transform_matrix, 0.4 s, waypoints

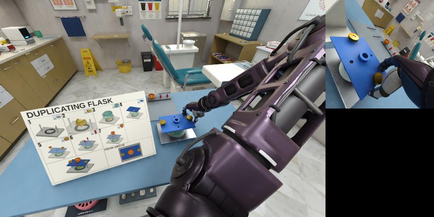R 205 -501 97, 1 1 -100, 93 -37 0, 55, tips 12 5 104, 20 73 106, 5 73 105, -8 34 55, -18 33 49. Base. Head -57 41. Camera 95 -74 530, 41 -63 -66, -84 -54 0
matrix: 0.370 0.929 0.007 0.205 0.929 -0.370 0.009 -0.501 0.011 0.003 -1.000 0.097; gripper: 0.055; thumb: 0.012 0.005 0.104; index: 0.020 0.073 0.106; middle: 0.005 0.073 0.105; ring: -0.008 0.034 0.055; little: -0.018 0.033 0.049
base: 0.000 0.000 0.000
head: -0.999 0.720

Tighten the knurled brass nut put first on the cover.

matrix: 0.196 0.981 -0.003 0.209 0.981 -0.196 0.005 -0.498 0.004 -0.003 -1.000 0.130; thumb: 0.013 0.005 0.104; index: 0.019 0.074 0.106; little: -0.018 0.033 0.050
